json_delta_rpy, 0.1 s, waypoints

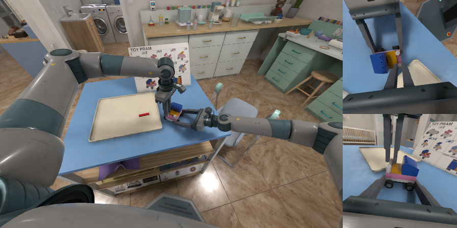R 594 68 821, 25 90 -34, 96 -27 0, 95. L 570 130 876, 0 0 -100, -96 27 0, 15. Base. Head 12 49. Camera 132 16 1378, 64 13 -75, 20 -98 0

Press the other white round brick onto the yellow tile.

{"right": {"position": {"x": -0.5, "y": -0.2, "z": -0.7}, "rotation": {"roll": -0.5, "pitch": 0.2, "yaw": 0.4}, "grip": 0.66}, "left": {"position": {"x": -0.2, "y": -0.2, "z": -1.7}, "rotation": {"roll": 0.1, "pitch": 0.1, "yaw": 0.0}, "grip": 0.00}, "base": {"forward": 0.2, "left": -0.8, "turn_left": -0.1}, "head": {"pan": -0.6, "tilt": 0.0}}
